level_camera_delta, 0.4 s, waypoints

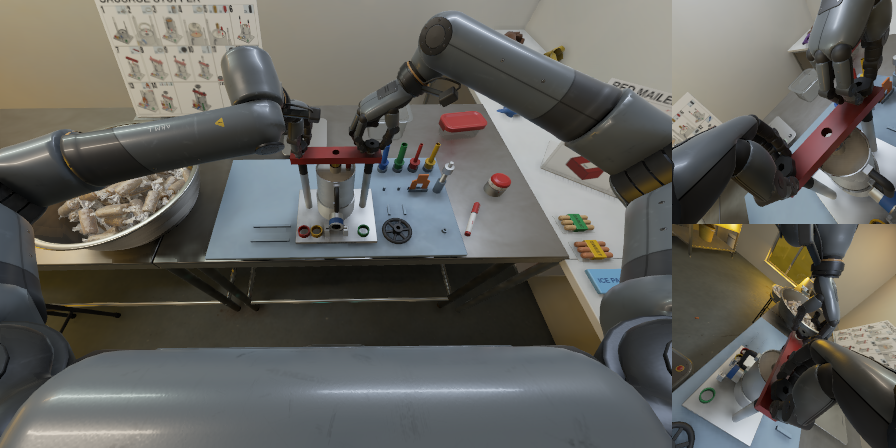R 86 380 451, 2 100 -1, -100 2 0, 28, tips 16 25 123, 26 70 125, 6 70 125, -13 40 65. L -82 382 449, 0 100 -1, -20 -1 -98, 28, tips 17 -24 123, 25 -67 125, 6 -70 125, -13 -41 65. Base. Head 0 58. Camera 652, 0 85 52, 100 0 0

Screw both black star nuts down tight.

R500501501501594500484t502515496i499490498m500490497r500500496 L500500500500593499485t501484496i499510498m500509497r500500495 B500500500
